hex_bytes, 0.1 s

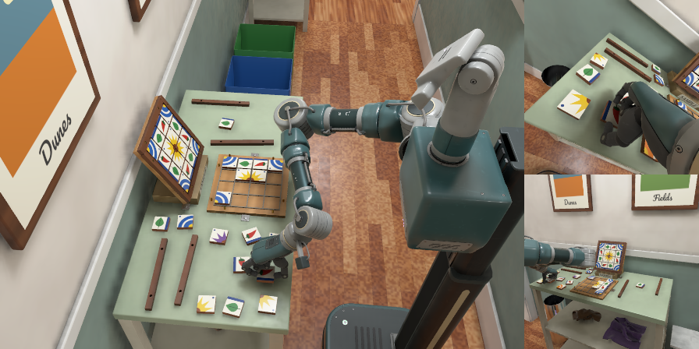R 5 1090 622, -2 99 -15, -100 0 9, 24, tips 17 20 106, 17 74 107, 7 44 65, -10 40 58, -22 41 53. Base. Camera 1105, 0 74 67, 100 0 0

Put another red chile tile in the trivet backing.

74F851774800800800E80800800800800800800800800800800800800800800800800800800
